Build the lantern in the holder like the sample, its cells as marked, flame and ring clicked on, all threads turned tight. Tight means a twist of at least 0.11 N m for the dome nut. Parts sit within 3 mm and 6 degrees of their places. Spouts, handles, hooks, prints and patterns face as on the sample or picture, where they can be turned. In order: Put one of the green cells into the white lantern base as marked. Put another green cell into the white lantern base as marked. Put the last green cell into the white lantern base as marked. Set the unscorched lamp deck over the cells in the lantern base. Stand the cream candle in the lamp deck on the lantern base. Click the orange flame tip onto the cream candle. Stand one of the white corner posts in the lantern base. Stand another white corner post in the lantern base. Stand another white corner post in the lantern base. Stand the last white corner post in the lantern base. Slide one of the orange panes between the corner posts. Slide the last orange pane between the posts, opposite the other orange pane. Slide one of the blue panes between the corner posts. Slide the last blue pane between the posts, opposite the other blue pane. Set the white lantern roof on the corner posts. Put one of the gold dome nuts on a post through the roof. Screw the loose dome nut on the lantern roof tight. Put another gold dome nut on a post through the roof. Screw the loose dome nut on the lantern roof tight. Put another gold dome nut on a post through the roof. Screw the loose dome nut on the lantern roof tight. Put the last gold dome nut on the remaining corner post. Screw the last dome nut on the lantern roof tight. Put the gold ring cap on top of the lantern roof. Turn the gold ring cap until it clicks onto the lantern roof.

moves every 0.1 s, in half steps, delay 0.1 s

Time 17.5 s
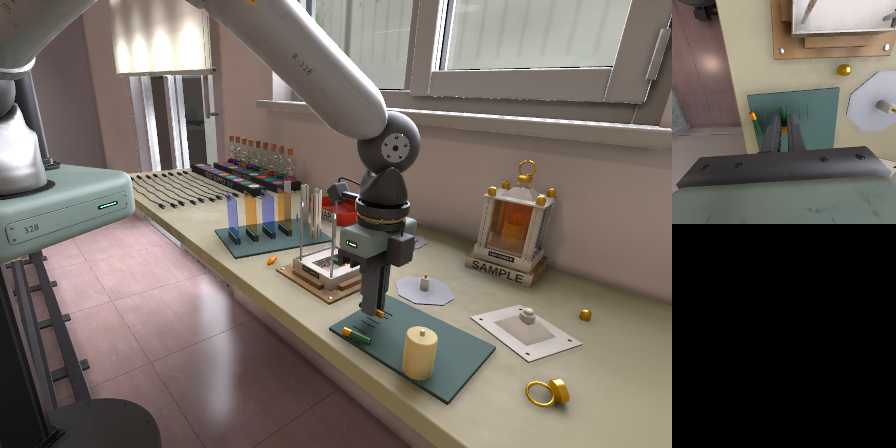C520 R517567361500600500569500572009e443457358

R498400500
R497402505
R491416520498500502500
R482434539495502507500
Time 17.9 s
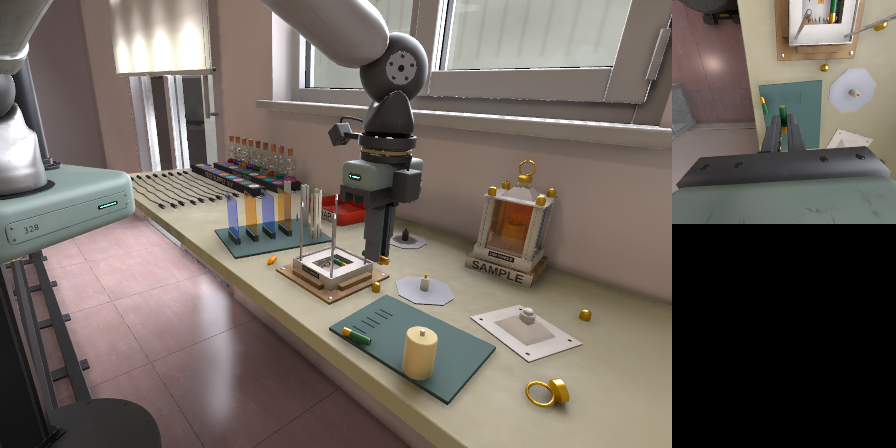C520 R516546363500600499569501572009e436446360

R471458563491504509500
R461480579490504512500
R456490587488504514500
R455494590488504514500
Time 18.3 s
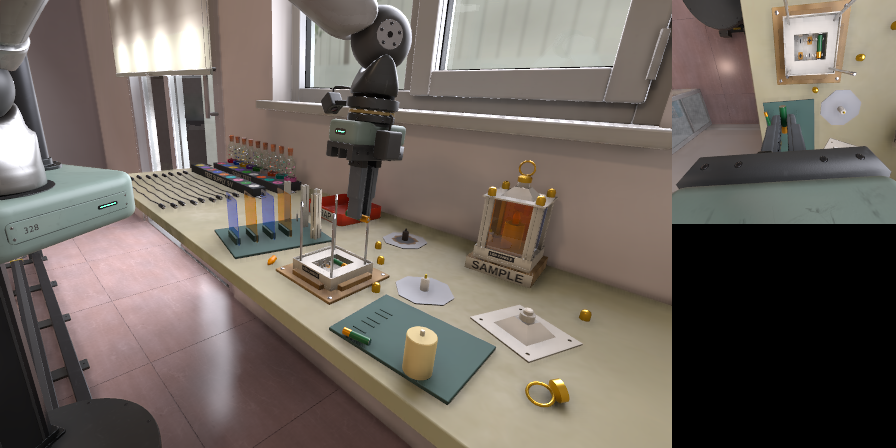C520 R509540377493599493570510570009e434440368

R458500585488504512500
R463510574489504510500
R472528555493502507500
R483548537497502507500
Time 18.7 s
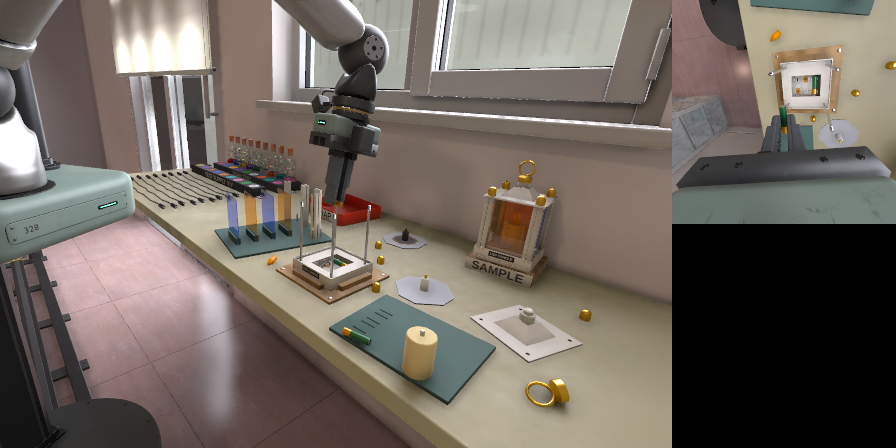C520 R500542395484597484571522567009e436438381

R492568517
R497578507
R498580500
R500574502
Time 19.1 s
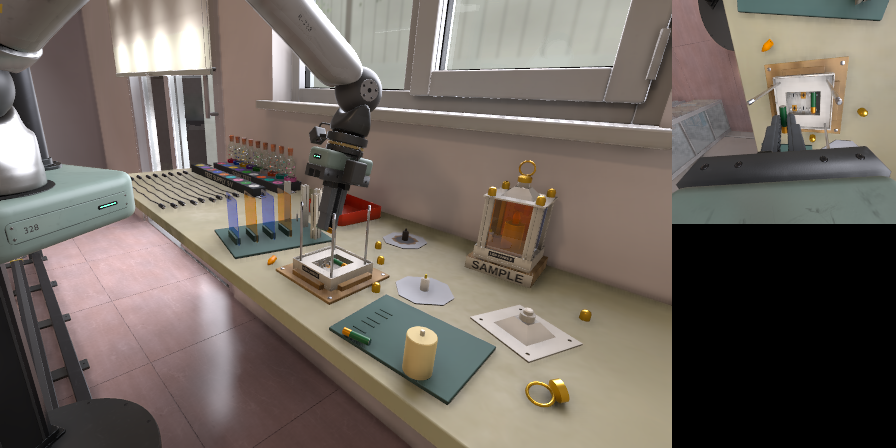C520 R499558397482597484571524566009e442446383

R502554500
R502534498
R500516500
hold
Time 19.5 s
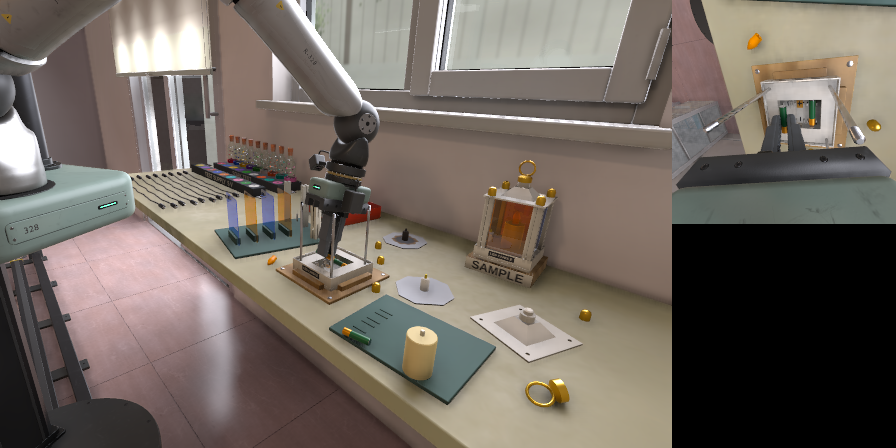C520 R499567397482597484571524566009e445451383

hold
hold
R500506500
R500514500498500500500
R500520500
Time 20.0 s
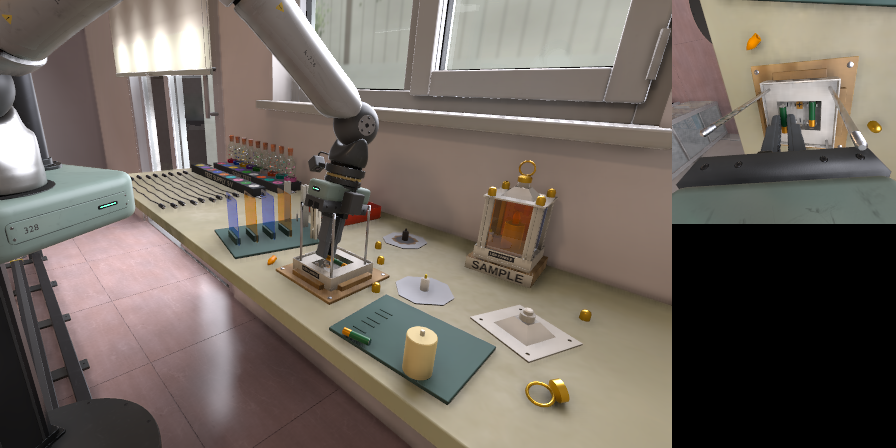C520 R499568398482597484571524566009e445451383

R502522500
R502516498
R500510500
R498504500
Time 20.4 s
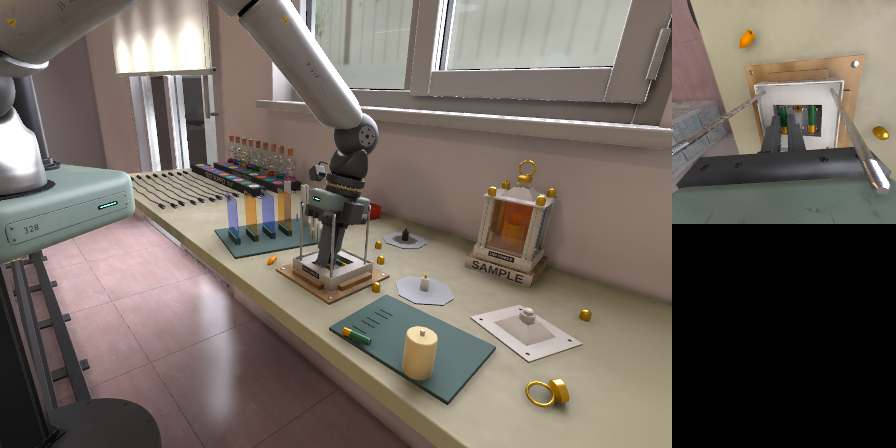C520 R499572397482597483571525566009e447454384

hold
hold
R498502500500498500510
R498502500500498500505
hold
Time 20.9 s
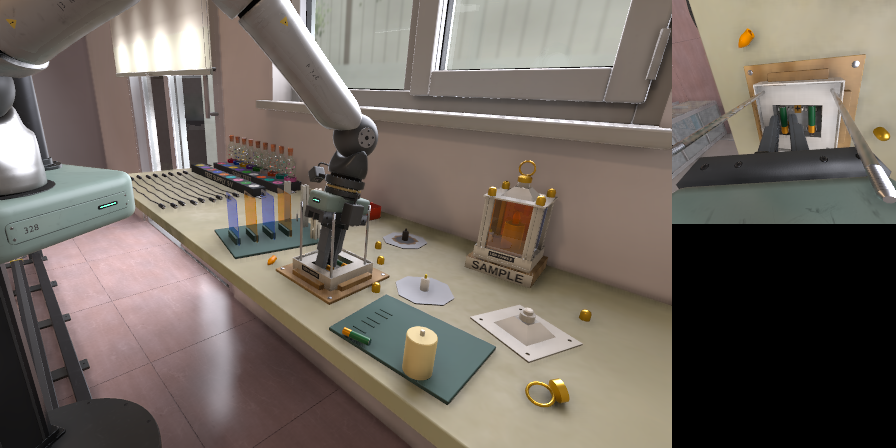C520 R499572397482597483571524566019e447454384

hold
R502502500502500498500
R500498500503500495500
R500496500509500491500
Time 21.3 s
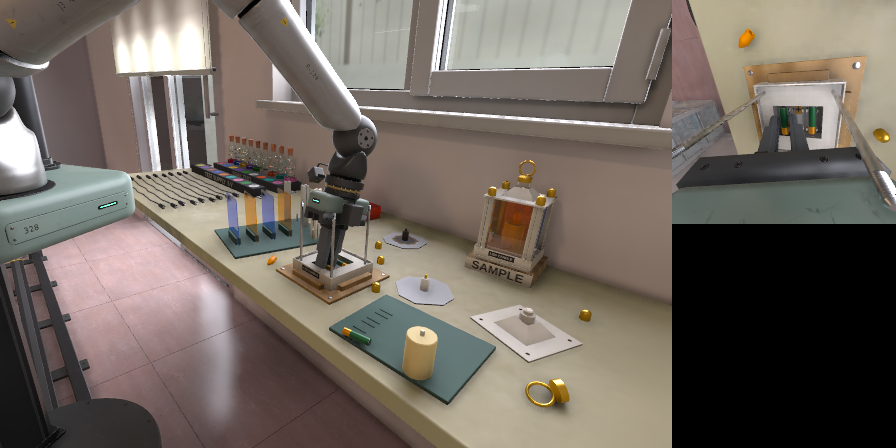C520 R499572397483597484571523567014e447453383

R500492500514500486500
R502488500516500483500
R502490502516500483500
R500492500514500486500
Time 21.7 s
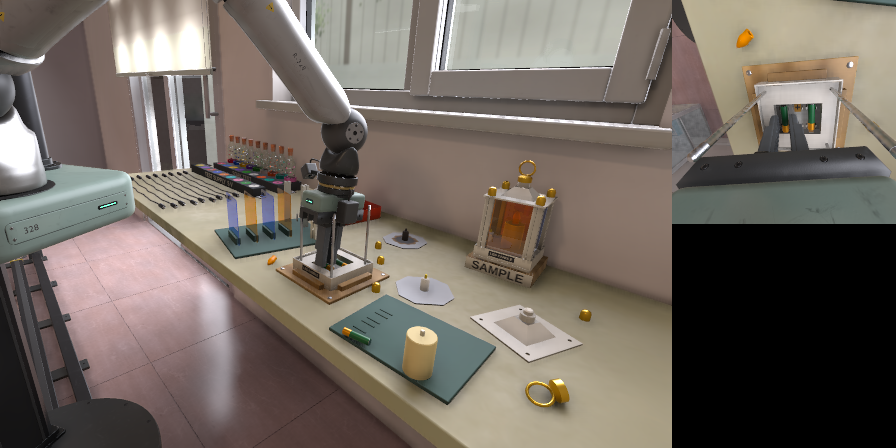C520 R499571397492599492572511568014e443449379

R500494500509500491500
R500496500505500495500
hold
hold
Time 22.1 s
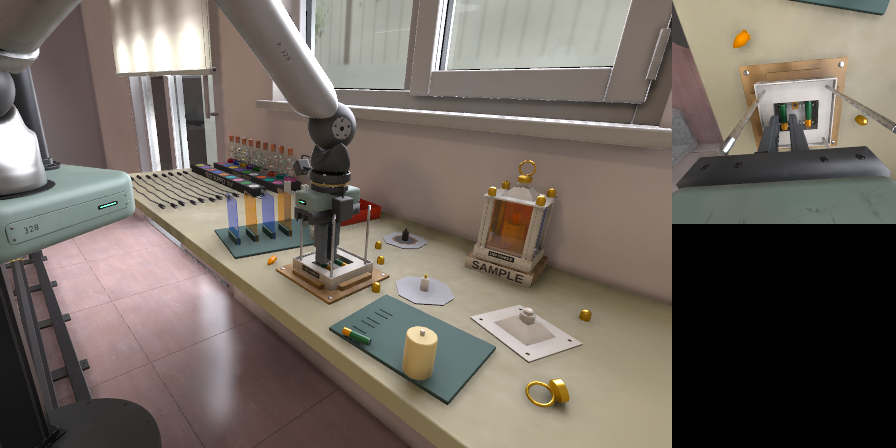C520 R499569398500600500573500569014e441446375

hold
R500500500500502500487
hold
hold
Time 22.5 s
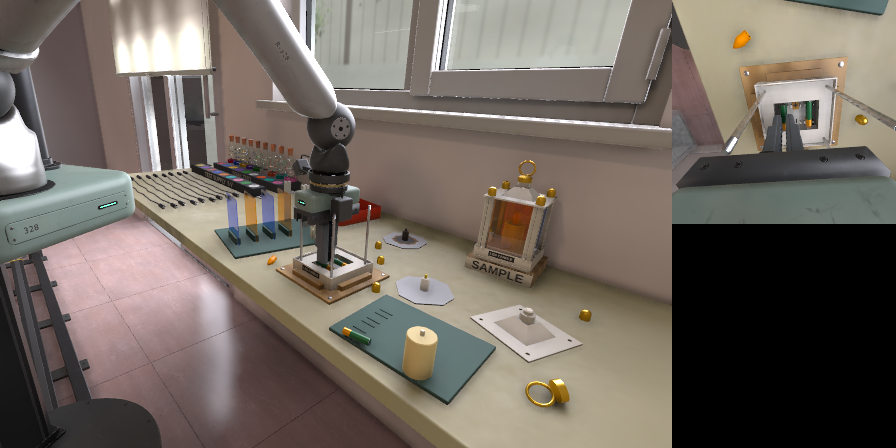C520 R499569398500600500573500568000e440446375

hold
R500504500
R500510500
R500514500
R502514500
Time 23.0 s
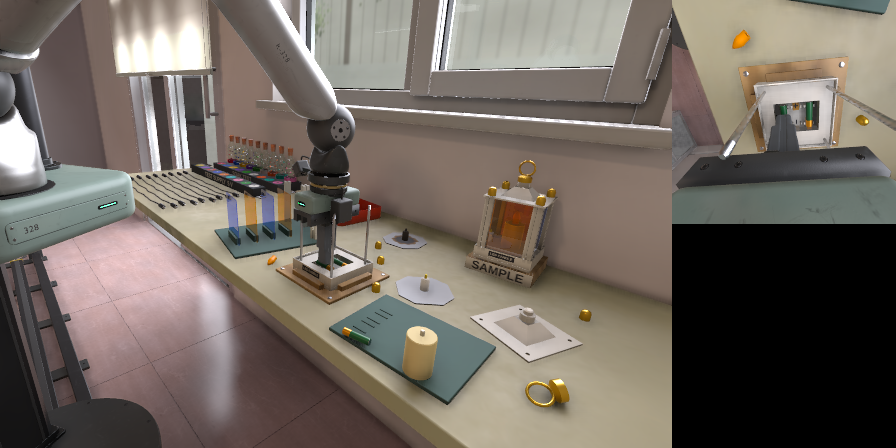C520 R499570398500600500573500568000e441446375

R500514500
R500518500
R498520498
R500522498
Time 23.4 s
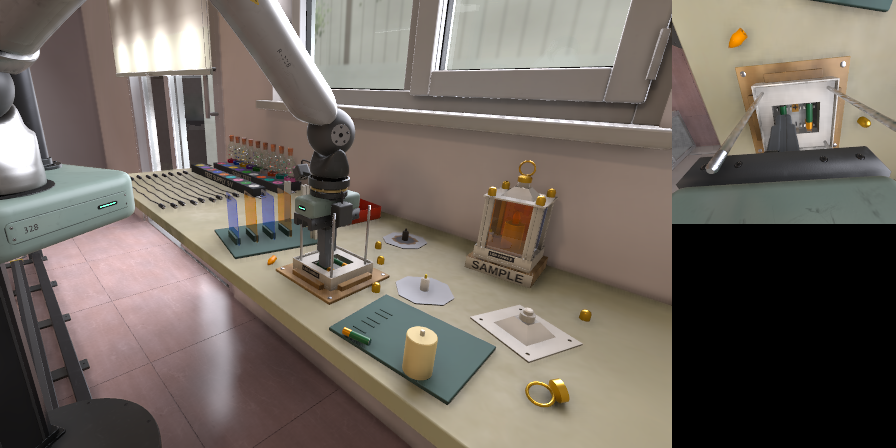C520 R499572398500600500573500568000e442447375

R500524500
R500522500
R500524500
hold
hold
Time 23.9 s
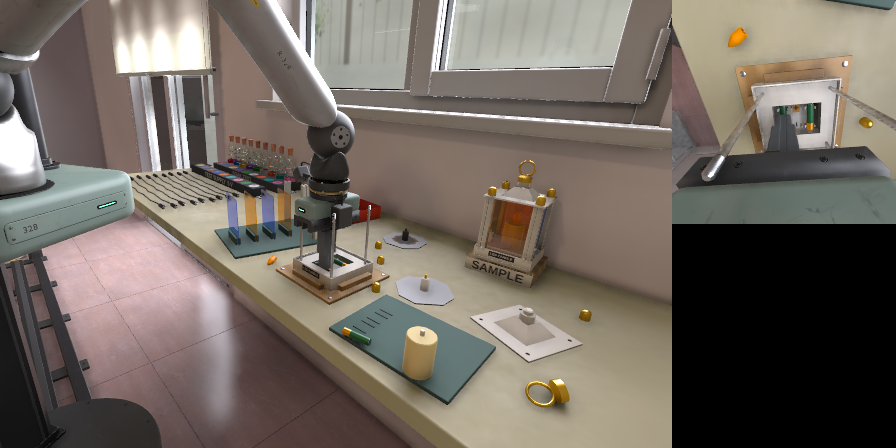C520 R499573398500600500573500568000e442448375

R500506500
R500484500
R500444500
R498406500
R500398498500502500500
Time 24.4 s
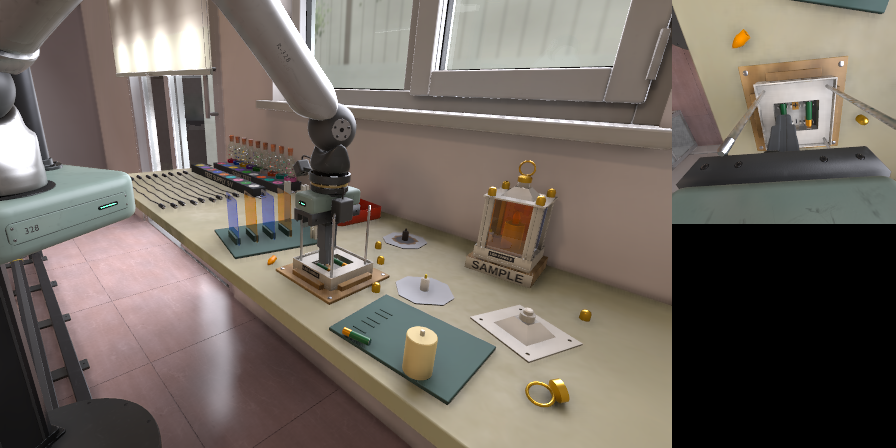C520 R499567398500600500573500568000e440445374

R501404496500506500500
R503418491500518500500
R504432485500530500525
R507452477500542500500
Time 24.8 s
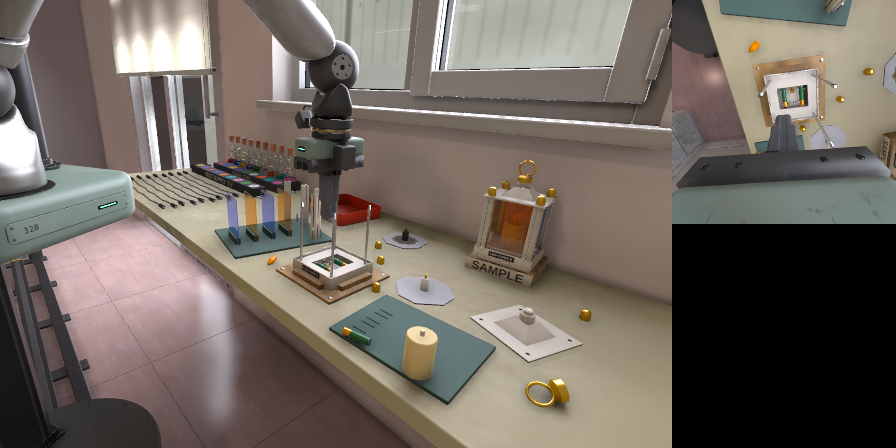C520 R500544396500600500580500561000e428432374

R507470469500554500500
R510488462500566502500
R512498458500576500500
R512506456500582500500
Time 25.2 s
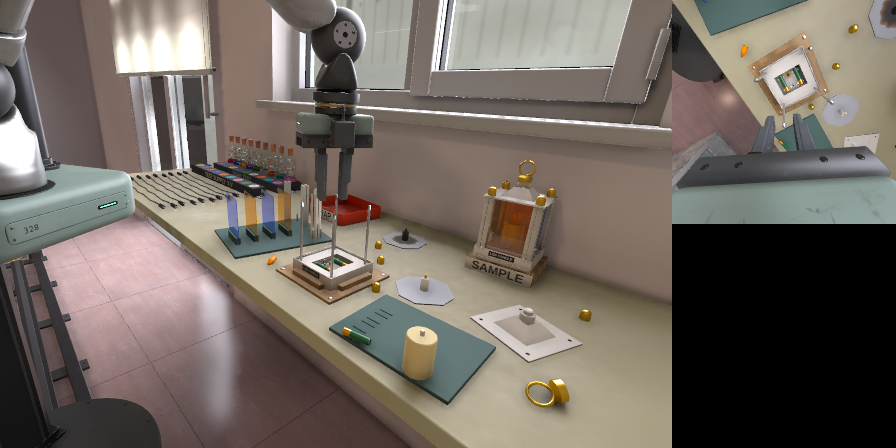C520 R501539389500600500598500520025e427431375

R512508456500582500500
R511510454500582500500
R511510454500584500500
R511508454500584500500
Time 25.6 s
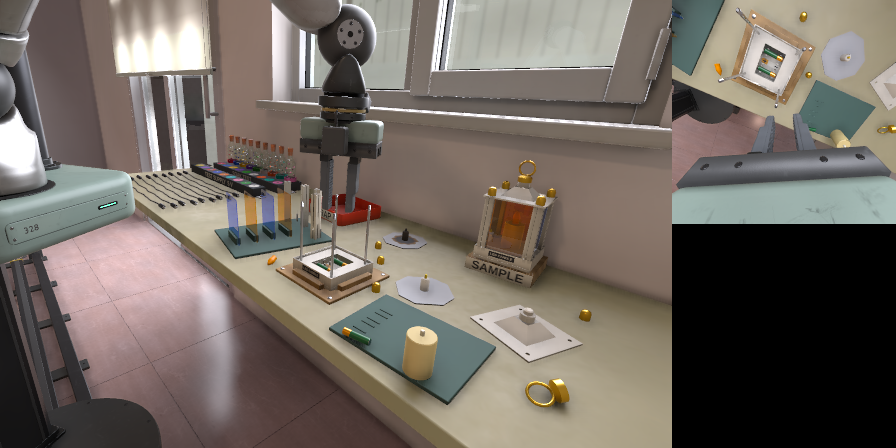C520 R504540379500600500591500458025e429432376

R511510454500584500500
R512510456500584500500
R511508454500582500500
R511508454498582500500
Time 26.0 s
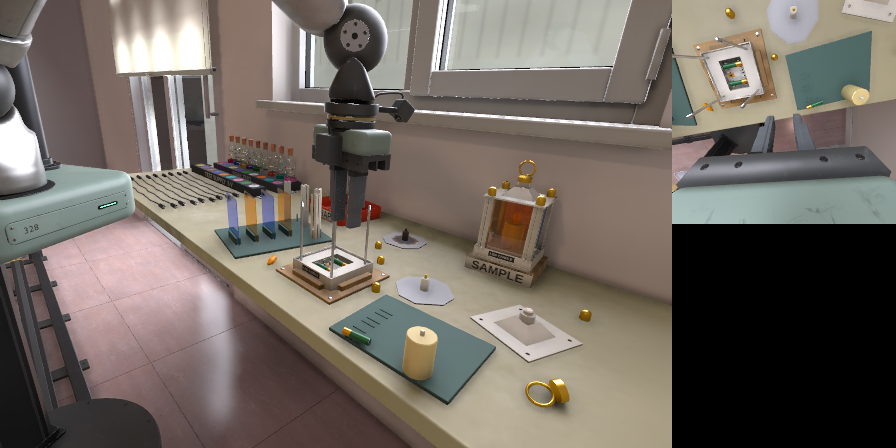C520 R506542370500600500554500416025e431434377

R511510454500584500500
R514510455500584500500
R511510454500582500500e520520509
R510520462500572500500
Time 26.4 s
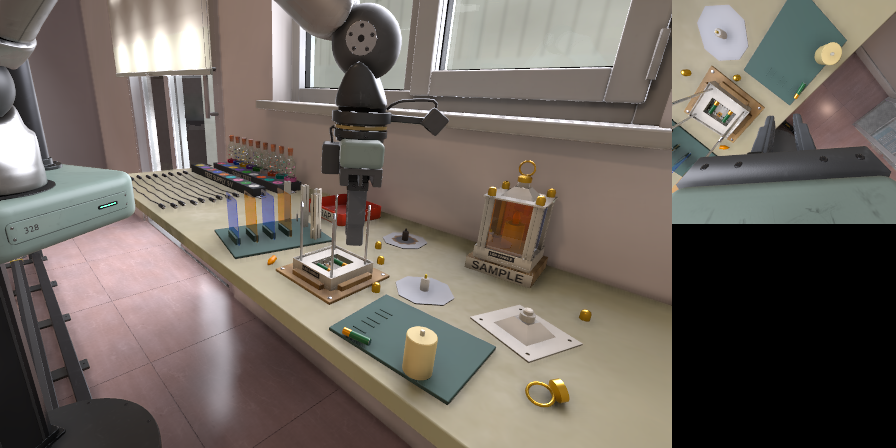C520 R509544359500600500492500400025e434437377

R507532469500560500500
R505548477500542500500
R504562485500526500500
R503572493500512500500
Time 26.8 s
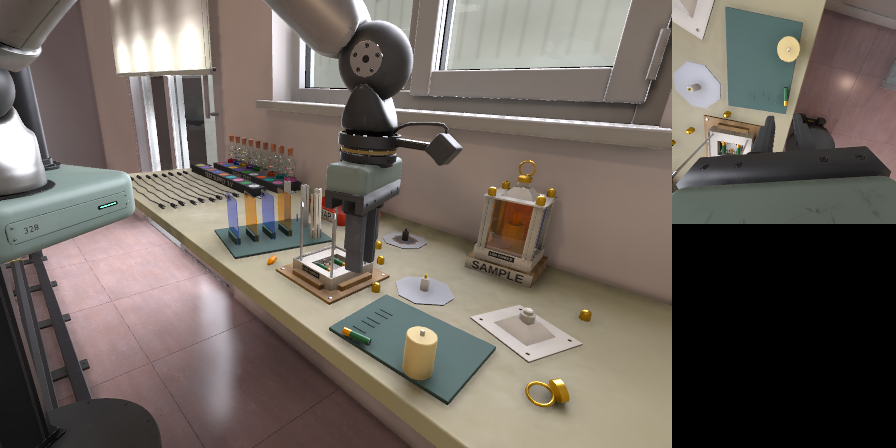C520 R511551353500600500449500414025e439443378

R502572498
R500556500
R500536500
R498516500
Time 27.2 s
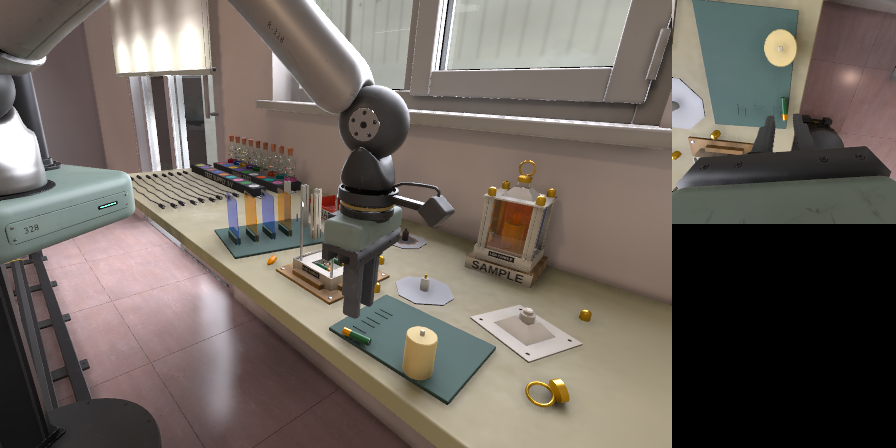C520 R511566351500600500444500417025e445452376

R500504500
R500500500
hold
R500502500
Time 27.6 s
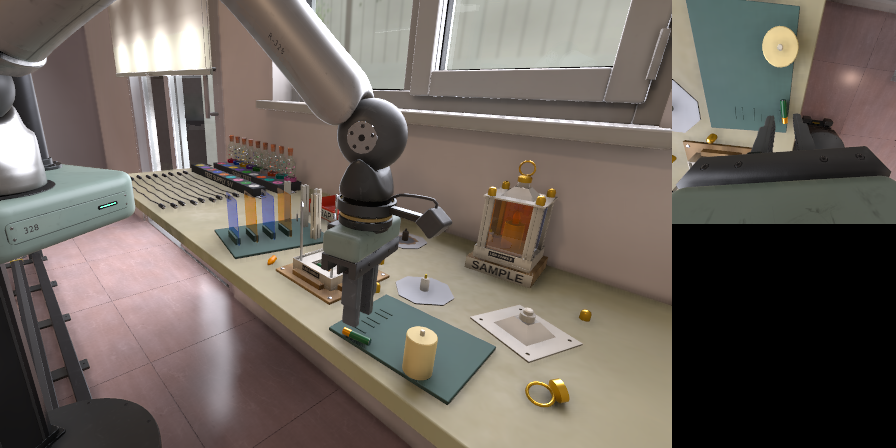C520 R511568352500600500444500417025e445452376

R500518500
R500534500
R500536500498502500500
R500526500
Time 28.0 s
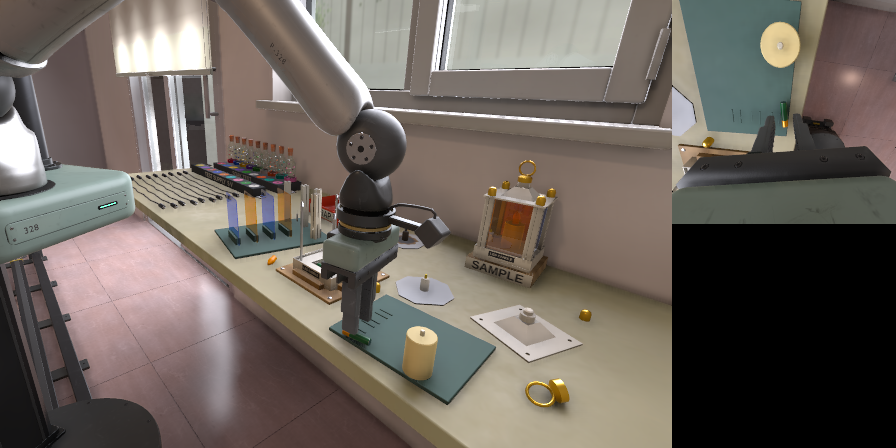C520 R511573352500600500444500417025e447456376

R500514500
hold
hold
R500500500500500500475
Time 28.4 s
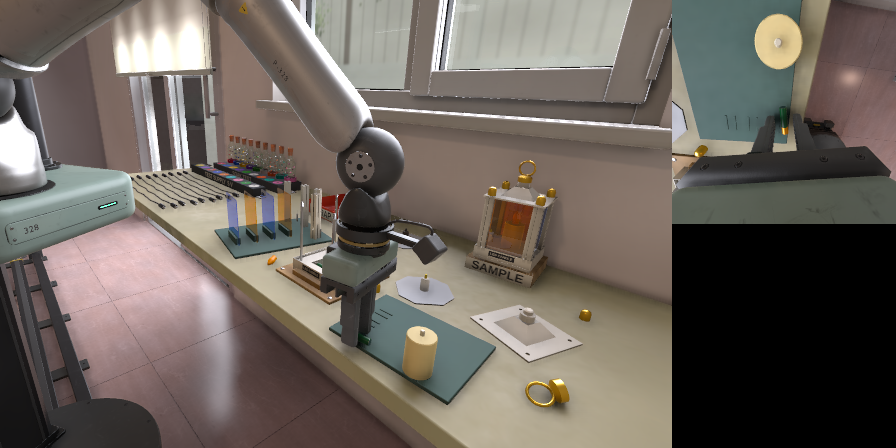C520 R511575352500600499444499417025e448457376

hold
hold
hold
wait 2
R500484500
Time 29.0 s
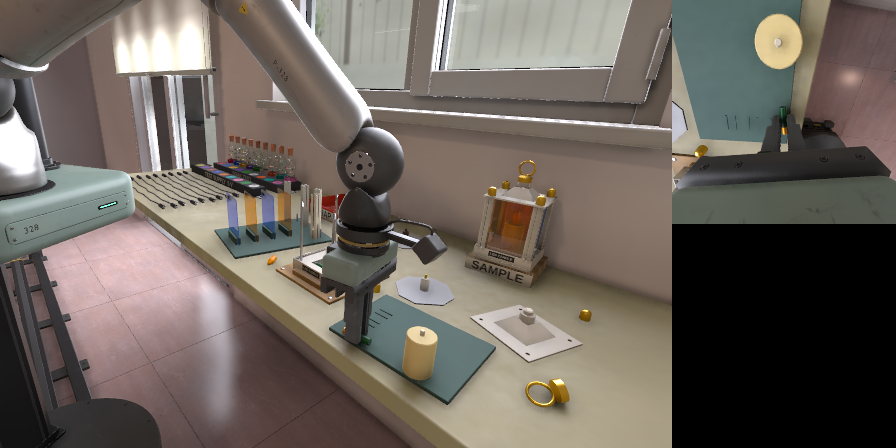C520 R511575352500600499444499417009e448457376

R500464500
R500434500
R500412502
R498400502
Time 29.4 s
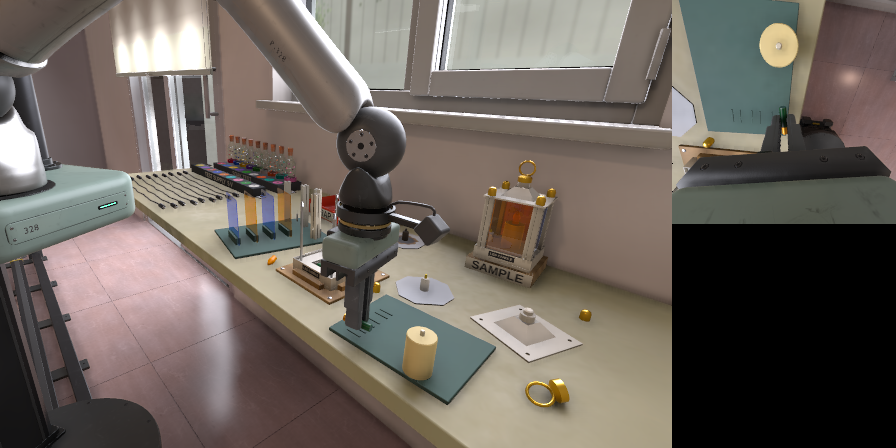C520 R511567351500600499444499417009e445452377

R499404504
R497416519502502500500
R495434537500504500500
R489458562500508500500
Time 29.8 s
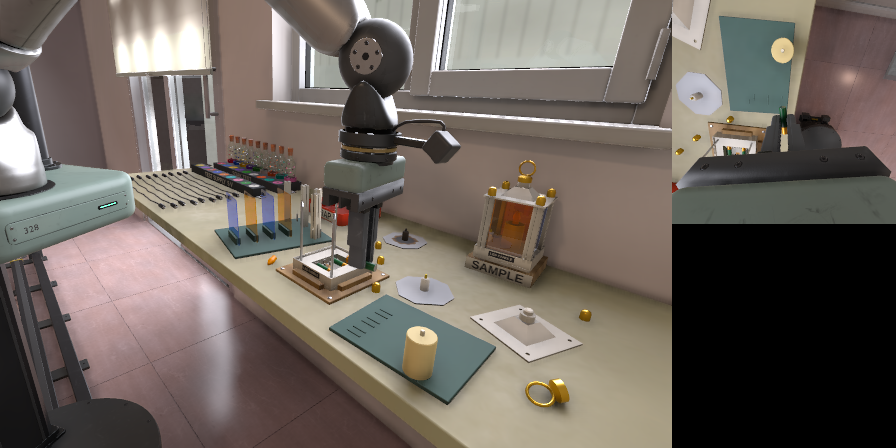C520 R510545355500600500443500418009e436439381

R486478583500512500500
R484488595500512500500
R485492599500512502500
R483494600500512502500
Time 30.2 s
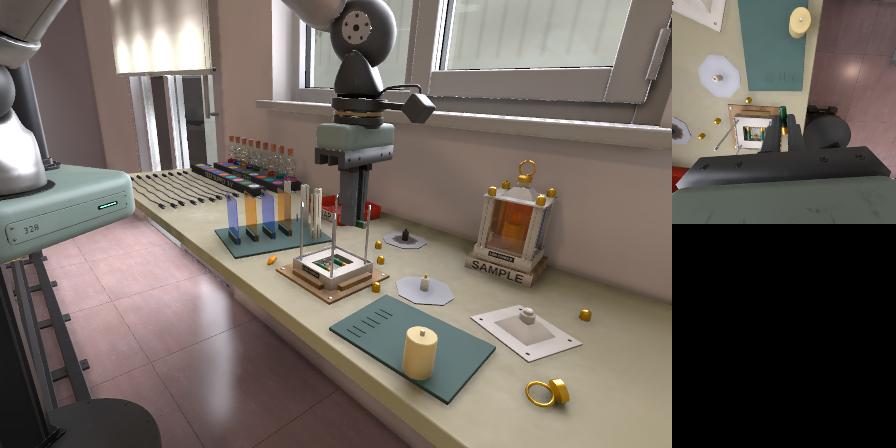C520 R508540370501600500437500422009e432434389

R485496599500512500500
R485502591500512500500
R487514577500510500500
R490532556502508500500
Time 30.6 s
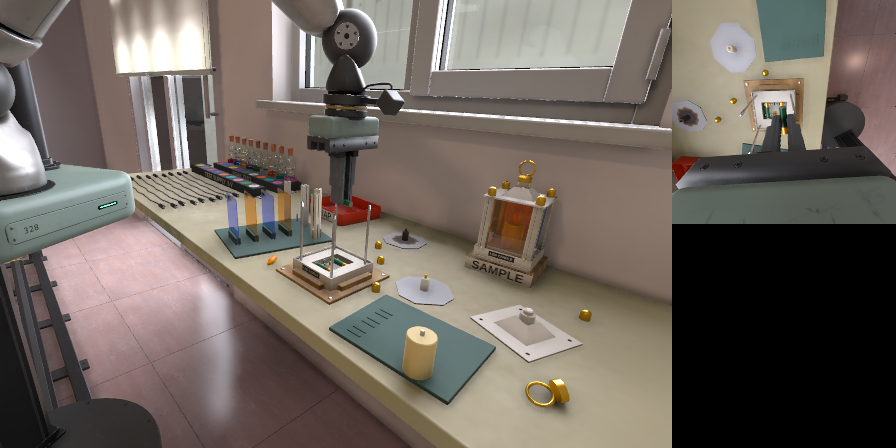C520 R504540392500600499430499429009e429431400

R493550537502506500500
R496568517
R499578506
R502578500
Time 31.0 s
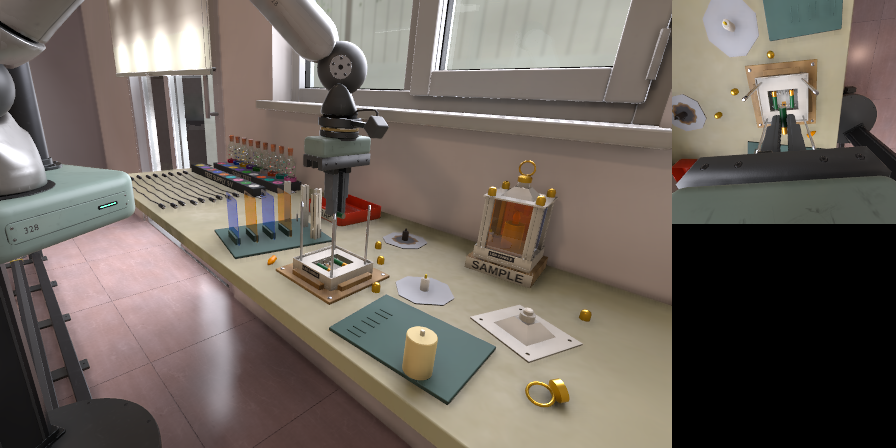C520 R502550401500600500427500432009e432435404

R502572500
R500552500
R500532498
R500514498
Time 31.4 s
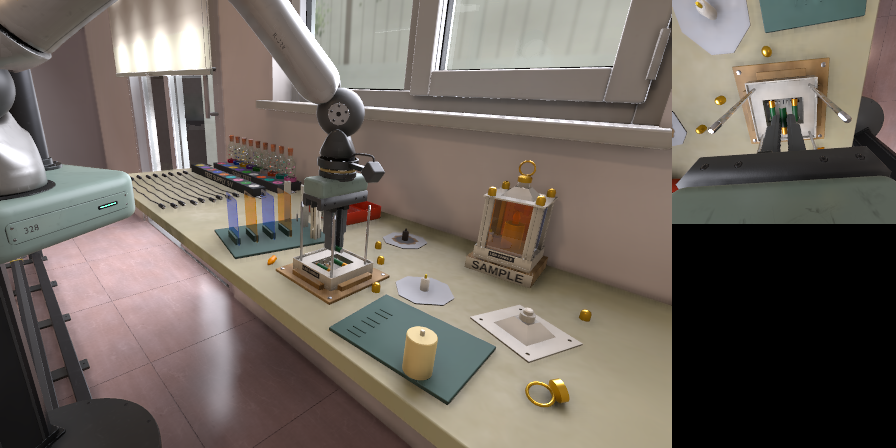C520 R503566401500600500427500432009e439443404

hold
hold
R500508500
R500516502
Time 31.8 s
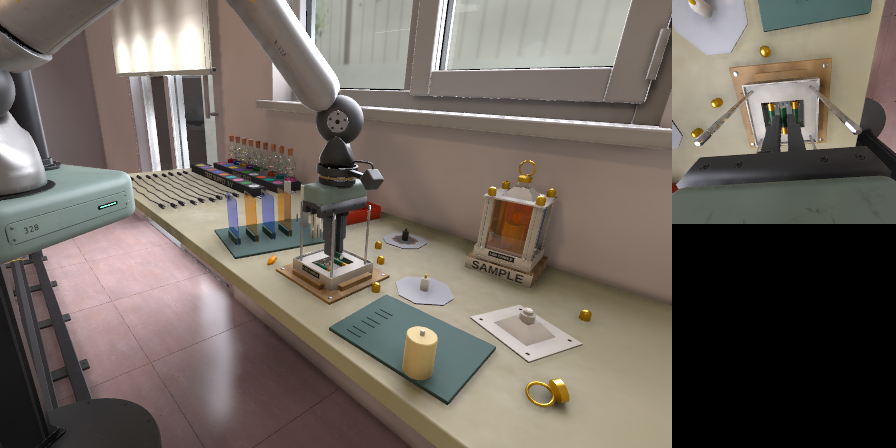C520 R503567401500600500427500432009e439444404

R500520502
R500520500
R500516500
R500510500
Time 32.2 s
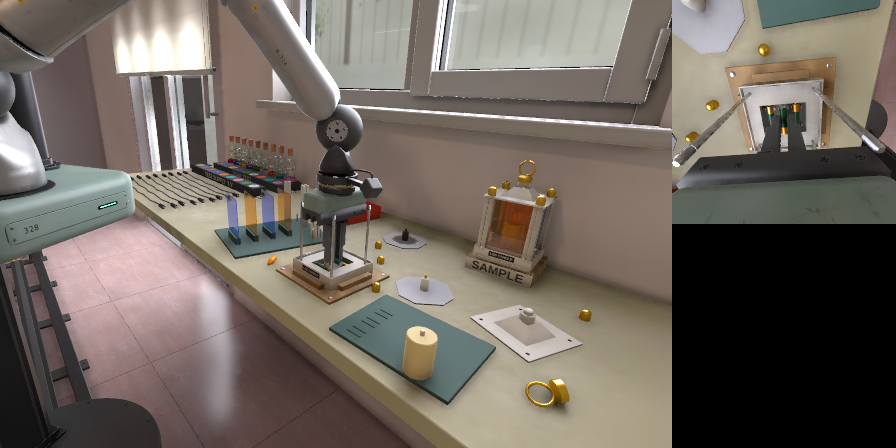C520 R503571401500600500427500432009e441446405

R500504500
hold
hold
R500502500498500500510
R500502500498500500505
